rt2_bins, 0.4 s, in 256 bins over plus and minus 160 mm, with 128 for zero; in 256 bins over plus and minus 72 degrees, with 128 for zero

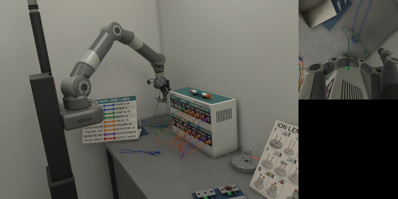R 644 242 203, 2 -1 -100, 82 57 1, 0, tips 0 -13 158, 30 95 176, 0 9 160, -30 107 171. Base. Camera -117 -1414 689, 36 90 -25, 91 -39 -11

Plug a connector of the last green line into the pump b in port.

0 161 129 210 129 130 166 255 128 128 128 128 128 128 128 128 128 128 128 128 128 128 128
